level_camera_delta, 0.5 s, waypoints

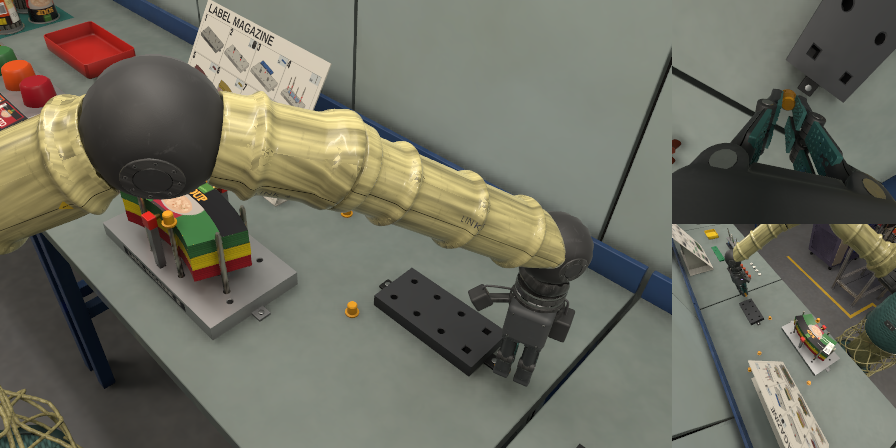R 264 729 536, 0 100 1, 49 0 87, 15. Base. Camera 784, 0 65 76, 100 -1 0

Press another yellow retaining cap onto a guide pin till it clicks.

R332425565500466500492 B500500500
